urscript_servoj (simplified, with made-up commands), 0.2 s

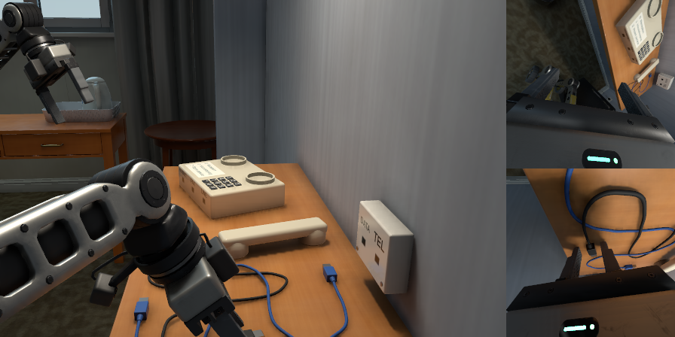R joints 133 88 -130 126 -110 72 -129, 421 -378 17, 49 -9 -87, 18 98 0, 36. L joints 102 78 -60 123 115 -94 83, 346 254 185, 31 -35 -88, 43 -78 46, 110. Torso joints 307. Base. Camera 235 -752 347, 46 83 -30, 88 -48 0
right: servoj([2.3227, 1.5360, -2.2722, 2.1978, -1.9225, 1.2508, -2.2429])
right: rq_move(172)
left: servoj([1.7775, 1.3600, -1.0464, 2.1446, 2.0129, -1.6442, 1.4563])
left: rq_move(0)
set_torso([0.307])
set_base([0.000, 0.000, 0.0000])

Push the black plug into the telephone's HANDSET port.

right: rq_move(255)
set_base([0.000, 0.000, -0.0001])
